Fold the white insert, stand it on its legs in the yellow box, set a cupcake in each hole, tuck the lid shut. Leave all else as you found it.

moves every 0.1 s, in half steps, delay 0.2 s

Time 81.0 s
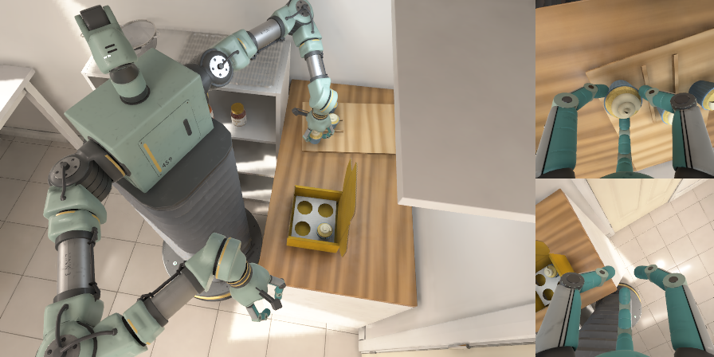C561 R499709282536591479411527462033t500475647i521512647m478512647e420650252 L546759445502599516483484597051t500531647i530483646m470482646e523665492

L519420409498532501500
L526450380498542501500
L528476361498548501500
L523488352498552501500
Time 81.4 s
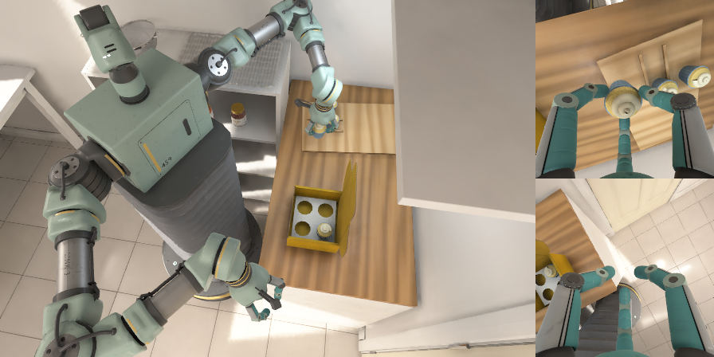C561 R499709282536591479411527462033t500475647i521512647m478512647e420650252 L548745441503599516488484598050t500531647i529483646m471483646e523663492

L512492348499554498500e574568379
L501494347499554498500
L492494346500554497500
L487496345500552497500
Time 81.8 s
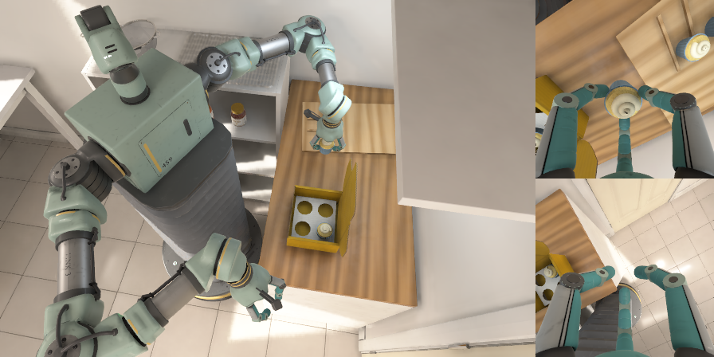C561 R499709282536591479411527462033t500475647i521512647m478512647e421650252 L553741417506599514517485598050t500531647i529483646m471483646e534675477

L484496345500552497500
L482496346502552499500
L483496353502550499500
L483496366502546499500
